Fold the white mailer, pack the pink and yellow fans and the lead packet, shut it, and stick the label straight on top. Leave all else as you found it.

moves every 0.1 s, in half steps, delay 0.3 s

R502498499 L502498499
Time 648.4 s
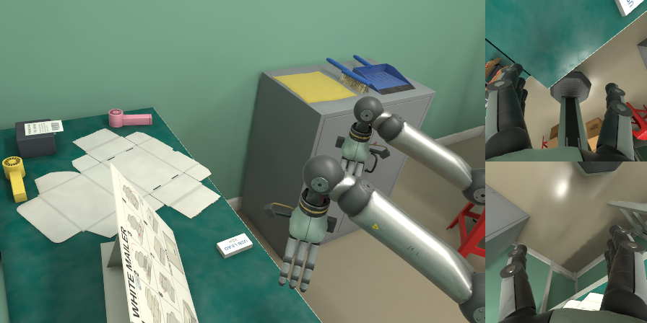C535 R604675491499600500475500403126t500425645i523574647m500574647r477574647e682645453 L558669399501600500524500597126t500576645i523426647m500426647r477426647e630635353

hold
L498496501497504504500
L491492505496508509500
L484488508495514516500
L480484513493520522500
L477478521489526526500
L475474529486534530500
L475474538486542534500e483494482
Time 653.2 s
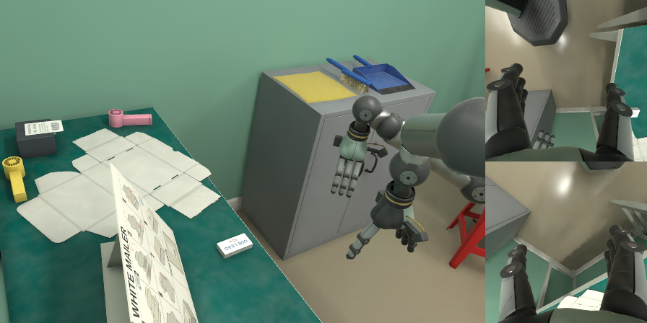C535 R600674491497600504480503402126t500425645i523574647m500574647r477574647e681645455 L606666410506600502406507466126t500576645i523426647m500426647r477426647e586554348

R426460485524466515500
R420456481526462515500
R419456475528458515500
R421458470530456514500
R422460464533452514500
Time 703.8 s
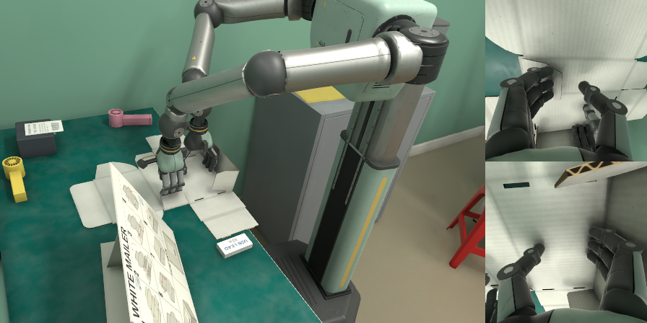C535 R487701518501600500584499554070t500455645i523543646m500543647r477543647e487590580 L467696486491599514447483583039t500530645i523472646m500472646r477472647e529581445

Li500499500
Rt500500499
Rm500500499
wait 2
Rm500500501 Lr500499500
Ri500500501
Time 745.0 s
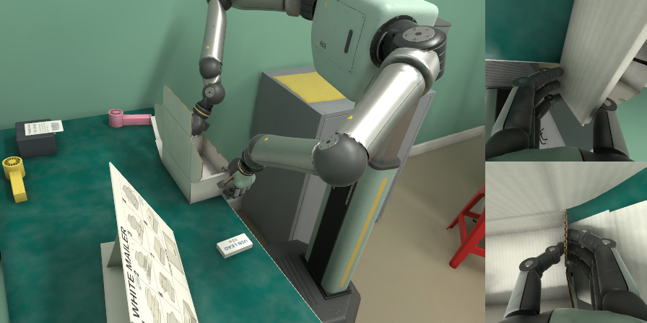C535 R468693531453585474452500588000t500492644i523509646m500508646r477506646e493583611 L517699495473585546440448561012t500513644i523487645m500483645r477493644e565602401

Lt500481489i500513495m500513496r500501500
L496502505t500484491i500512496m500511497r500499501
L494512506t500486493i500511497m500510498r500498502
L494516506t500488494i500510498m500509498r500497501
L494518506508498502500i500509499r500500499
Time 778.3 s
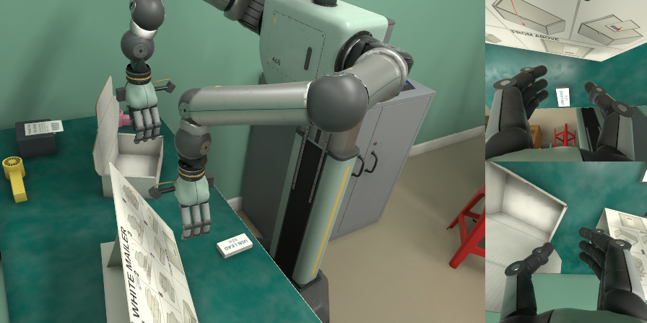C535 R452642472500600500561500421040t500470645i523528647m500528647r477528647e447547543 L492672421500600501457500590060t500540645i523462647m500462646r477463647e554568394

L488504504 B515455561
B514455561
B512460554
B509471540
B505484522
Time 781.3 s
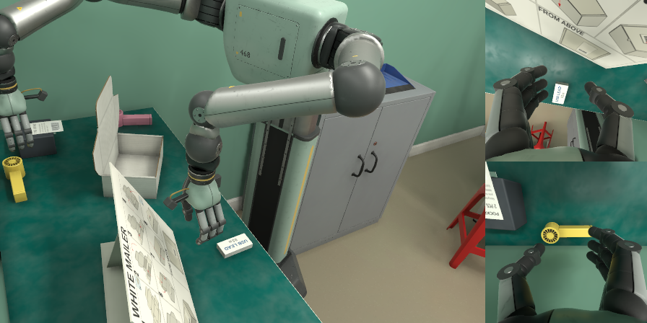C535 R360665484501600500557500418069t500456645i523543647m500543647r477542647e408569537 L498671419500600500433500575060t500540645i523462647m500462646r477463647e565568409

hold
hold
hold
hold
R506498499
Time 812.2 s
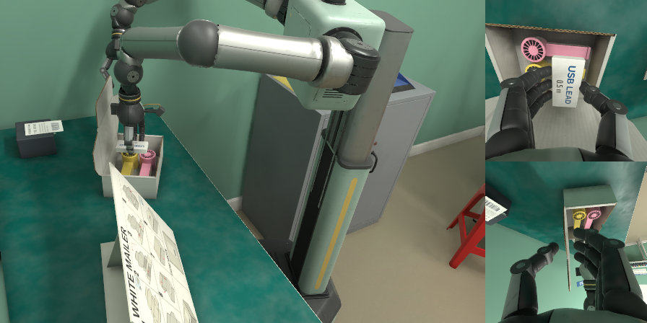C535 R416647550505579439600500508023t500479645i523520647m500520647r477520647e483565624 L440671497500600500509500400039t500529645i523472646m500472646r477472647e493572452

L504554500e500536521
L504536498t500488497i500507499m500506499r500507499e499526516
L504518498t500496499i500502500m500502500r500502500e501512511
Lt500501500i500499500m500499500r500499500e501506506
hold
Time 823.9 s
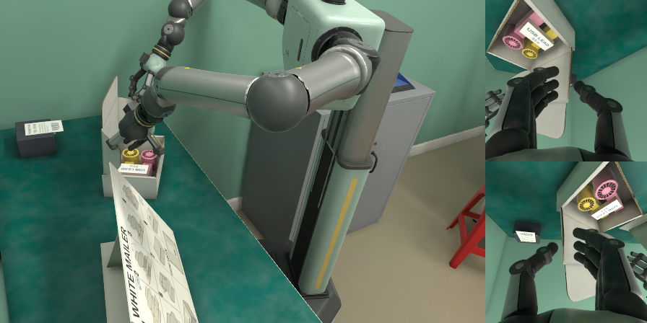C535 R434649542458578454575501434024t500478645i523520647m500520647r477520647e492571640 L441650469450578537439499421024t500522645i523480647m500480647r477480646e530572395

R461444498501430506500 L463442495499570507500
R467440488498434505500e459458440 L468442503499566507500e436454563
R473446458498452505500 L466446534498548505500e430458573
R478460433500472504500 L465460562499526503500e435474573
R491482448 L479480550501510502500
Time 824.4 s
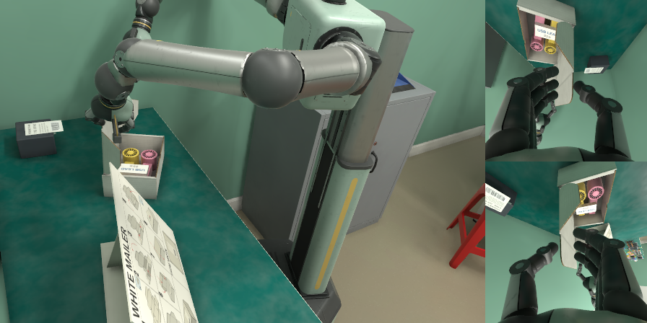C535 R426632543489577437599507491024t500478645i523520647m500520647r477520647e493565639 L433633467477576560404493472024t500521645i523480647m500480647r477480646e526564399

R499494480500498500500
L504498500500500500500
hold
hold
R501500502
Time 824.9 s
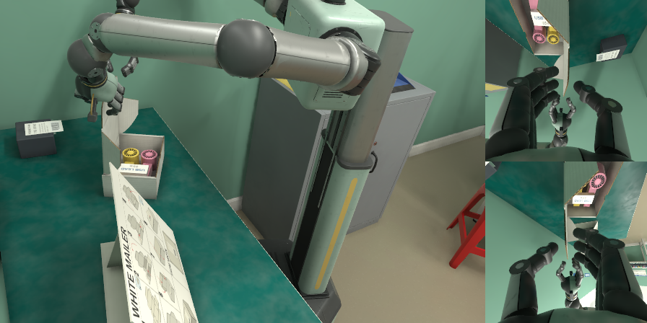C535 R422625533500577436599508510024t500478645i523520647m500520647r477520647e485558626 L427626476487576563401491490024t500521645i523480647m500480647r477480646e515558411

hold
R501500502 L502500504
R503498505 L505498504
hold
L503496501
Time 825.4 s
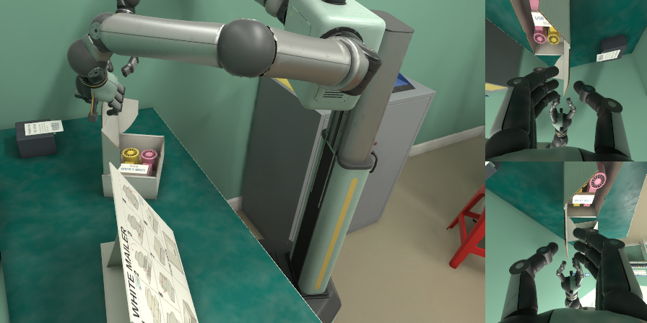C535 R422625533500577436599509510024t500478645i523520647m500520647r477520647e485559626 L427626476487576563401491490024t500521645i523480647m500480647r477480646e515557411

hold
hold
R500520482t500502500i500498500m500498500r500498500 L498520517t500498500i500502500m500502500r500502500
R499540464500502500500t500503499m500498499r500498499 L491540534500502500500t500497499m500502499
R498550458t500501500i500499500m500498500r500498500 L486550541t500499500i500501500m500502500r500501500
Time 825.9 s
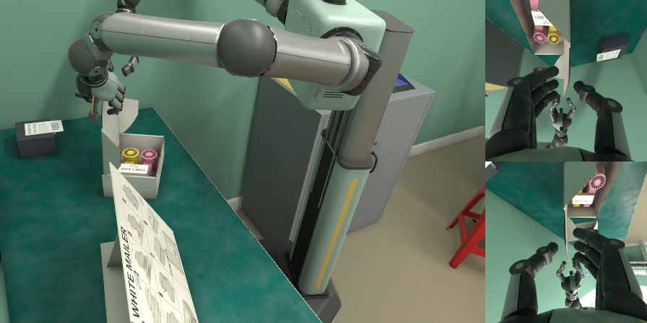C535 R422625533500577436599509510024t500478645i523520647m500520647r477520647e485559626 L428626476487576563401491490024t500521645i523480647m500480647r477480646e515557412

R498544462499502498500t500502500i500499500 L486544537500502500500t500498500i500501500r500501500
R503526476t500505498i500497499m500497499r500497499 L494526523t500494498i500503499m500503499r500503499
Rt500502500i500497500m500498500r500498500 L502506508500500500500t500498500i500503500m500502500r500503500
R504496500t500504500i500495500m500495500r500495500 Lt500496500i500505500m500505500r500504500
Rt500502501 Lr500504500
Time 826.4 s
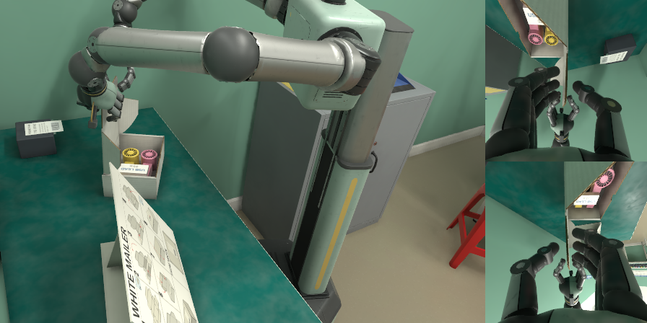C535 R421636525500576436599507509020t500480645i523518647m500518647r477518647e481564621 L424637485489577563401492492020t500519645i523481647m500482647r477482646e509563417

Rt500503501i500496500m500496500r500496500 Lt500497501i500505500m500504500r500504500
Rt500504501i500495500m500495500r500495500 Lt500496500i500505500m500505500r500504500
Rt500504500i500495500m500495500r500495500 Lt500496500i500505500m500505500r500504500
Rt500505500i500495500m500495500r500495500 Lt500496500i500505500m500505500r500504500
Rt500505500i500495500m500495500r500495500 Lt500496500i500505500m500505500r500504500
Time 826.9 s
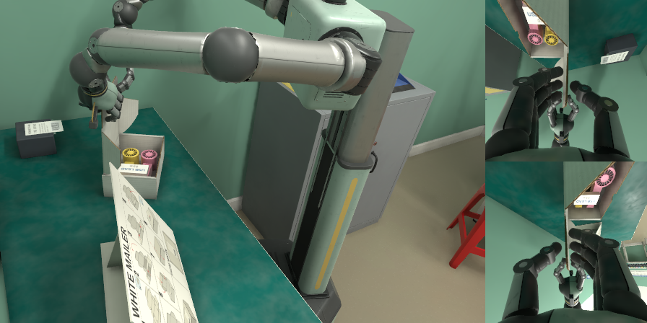C535 R421636524499576435599508508011t500484645i523513646m500513646r477513646e481564620 L424637485488576563401492492010t500515645i523487646m500487646r477487646e508563417

Rt500505500i500495500m500495500r500495500 Lt500496500i500505500m500505500r500504500
Rt500505500i500499500r500496500 Lt500501500i500504500r500504500
Rt500504498i500498499m500498499r500499499 L502498499t500499500i500501500m500501500r500502501
Rt500508496i500495498m500496498r500497498 Lt500494497i500503498m500502498r500501499
Rt500513493i500493496m500494496r500495496 Lt500488495i500505497m500504497r500503498
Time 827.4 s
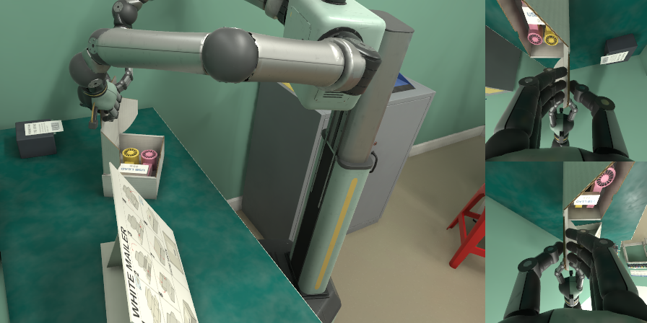C535 R421636524500576435599508508000t500489645i523508647m500507647r477507647e481564620 L424637485488577563401492492000t500511645i523493647m500493647r477492646e508563417

Rm500494497 Lt500486494i500507497m500506497r500504497
R506498499498500505500i500492497m500493497r500494498 L506498499500500504500
R516502501497500529500 L516502501499500528500i500507497m500507498r500504498
R529504503496500552500 L528506501496500552500
R538508503494500562500 L538508503494500562500t500489495
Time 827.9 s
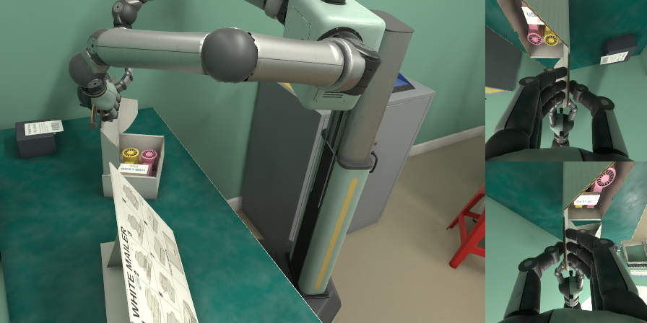C535 R421636524499576435599508508000t500491644i523507646m500507646r477506646e481564620 L424637485488576563401492492000t500510645i523493647m500494646r477494646e508563418

R535512502493500565500e536528560 L536512504496500565500i500508497m500507497
R528514501495500564500 L527516504496500565500e554540449
R523518501494498562500 L522520504495500564500i500510496r500501500
R523522501493498563500t500513494i500491496m500494498r500498499 L520522503495500564500
R525524500493498565500 L522524504496500565500
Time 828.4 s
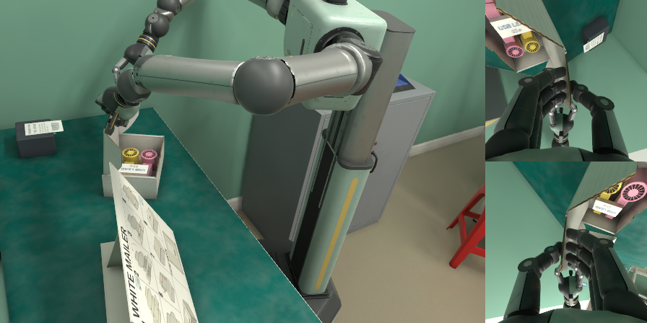C535 R427638525463564432583555507000t500490645i523508647m500506646r477504646e489569635 L431639486453564561417445493000t500510645i523492647m500494647r477495645e523569401

R524526499493500563500 L518526504496500565500
R519528497493500563500e498588488 L513528502496500565500
R515532499495500564500e488590468 L510530502495500564500
R511532499494500566500 L507530501494500566500
R506534499494500566500 L503530501494500566500
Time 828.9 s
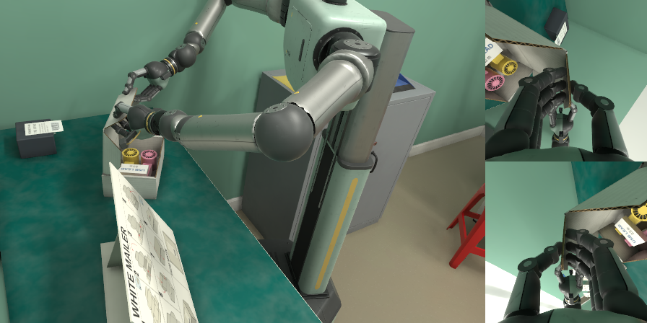C535 R432643525435530430539592503000t500490645i523507646m500506646r477505646e495586643 L435644486424530558461408497000t500510645i523493647m500494646r477495645e534585392

R504532498494500566500 L500530500494500566500e469600557
R501530497494500566500 L497528499495498568500e469602571
R501528497494498562500e517606439 L497526499495498564500e475602577
R505520497496498540500e523578463 L502516499496500540500
L504504500499500516500
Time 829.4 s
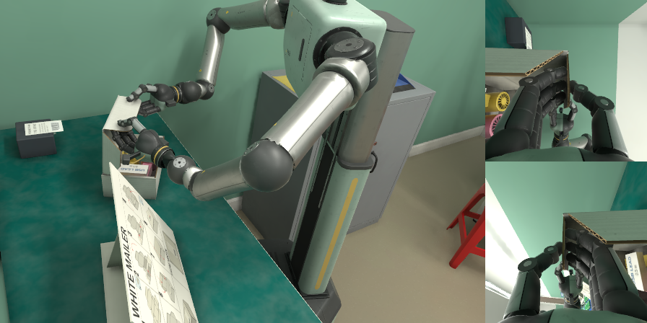C535 R432650526430485430481598499000t500490645i523506646m500506646r477505646e493610632 L436651486420485558519402502000t500510645i523493647m500494646r477495646e531609400

R506500499500500504500i500494498r500495498
hold
L500496500
R502500499500500500500
hold
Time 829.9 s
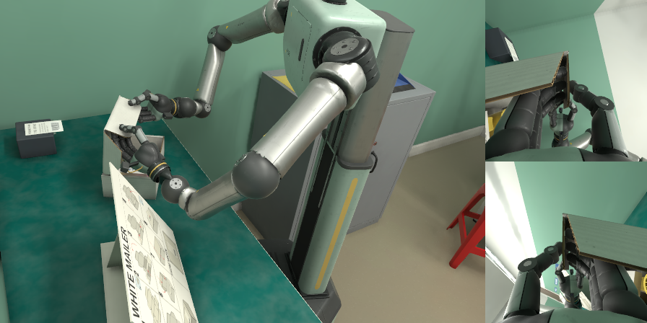C535 R433653525436468430458591497000t500490645i523506646m500506646r477505646e496624625 L436654486426467559542409503000t500510645i523493647m500494646r477494646e528623411

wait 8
R504500498500500496500 L502496499500500496500
R504488498502500470500 L500484500502500470500
R504474500506498443500 L501470502503500442500
R509466500507498428500 L505462502505500429500
R509464500508498426500 L508462502506500426500e523386440
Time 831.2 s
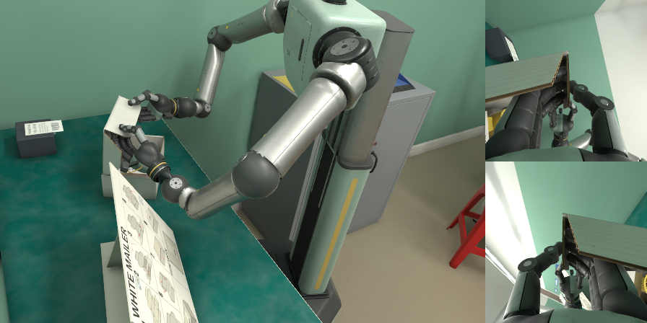C535 R433652525435468431459591496000t500490645i523506647m500506646r477505646e496624625 L436654486425469559541409503000t500510645i523493647m500494646r477494646e528622410

R506466499508498430500 L505464504505502429500e516388458
R502468499507498435500t500512495i500495498m500495498r500496499 L502466504503502433500t500490495i500508496m500506497
R503480501504500457500t500505498i500498499m500498499r500499499 L504478503501502454500t500496498i500503499m500503499r500501500
R503492501504500482500t500499500i500501500m500501500r500500499 Lt500501500i500499500m500499500r500501500
Rr500501500 L501498502500500496500r500499500
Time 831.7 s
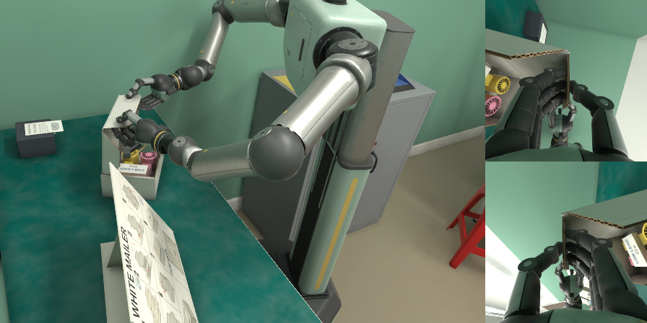C535 R433645525430515430520598501000t500490645i523506646m500506646r477506646e497600642 L436647486420514558481402497000t500510645i523493647m500494647r477494646e533595394

R502498499500498500500t500499500m500501500r500501500 Lt500501500i500499500m500499500
Rt500499500i500501500m500501500 Lt500501500i500499500m500499500r500498500
R503498501t500498500i500502500m500502500r500503500 Lt500502500i500498500m500498500r500497500
Rt500494499i500508499m500507500r500508500 Lt500506500i500493500m500492500r500494500
Rt500489499i500511500m500511500r500511500 Lt500509500i500489499m500490500r500491500
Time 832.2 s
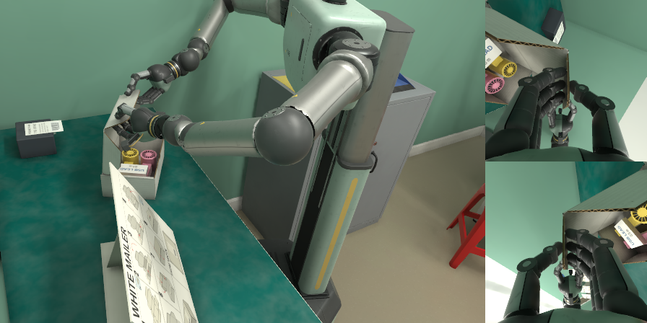C535 R433643525435530430539592503002t500488645i523507647m500507647r477507646e498592645 L436644486424530558461408497002t500511645i523491647m500492647r477492646e535587392

Rt500491500 Li500491499r500491500
Rt500495500r500506500 Lt500505500
Li500498500
R504498503i500502500m500502500r500503500 L505498497
R524488524t500497500i500504500m500505500r500505500 L528488481t500504500i500497500m500496499r500496500
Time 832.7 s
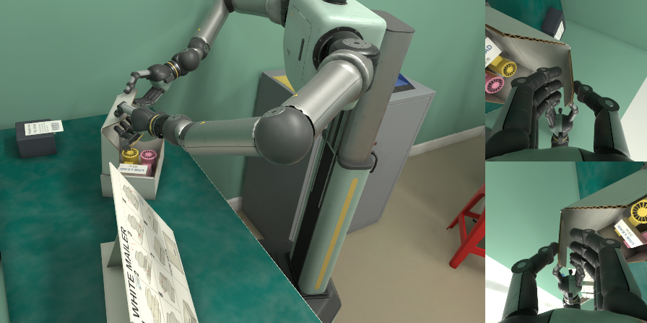C535 R433643525435530430539592503018t500480645i523517647m500516647r477516646e498592645 L436644486424530558461408497017t500518645i523483646m500483647r477485646e534587392

R548476552502500499500t500499500i500501500m500502500r500502500 L556476457497502499500t500501500i500499500m500499499r500499500
R541476560515494490500t500497500i500504500m500505500r500504500 L552476448486506487500t500504500i500496500m500496500r500496500
R517484554532488479500t500494500i500506500m500506500r500506500 L526484447473510474500t500506500i500494500m500493500r500494500
R492492554541486471500t500494500i500507500m500507500r500507500 L501494447463514465500t500507500i500493500m500492500r500493500
R475500556550484467500t500495500 L487502446457516457500t500506500m500494500e464416521
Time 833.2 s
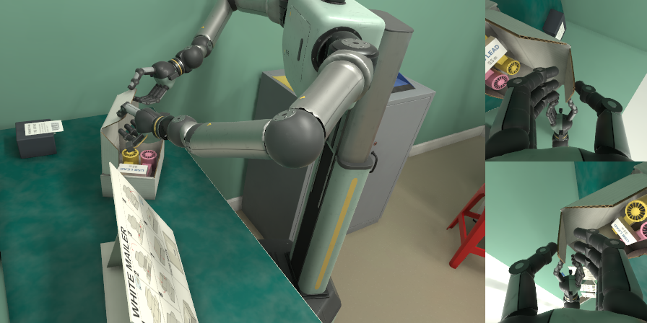C535 R437641531435531430539592504027t500477645i523521647m500521647r477521646e504591651 L442642481425531558461408498025t500522645i523479646m500480646r477479646e542585388

R468502551556484464500 L480502449453516455500
R463498542557484463500m500501500 L471498454449516455500
R459500526558484465500 L465500469449516455500
R447500499558486469500 L449500493449514459500e367440620
R439504475557488475500 L435504514450514465500e363472643
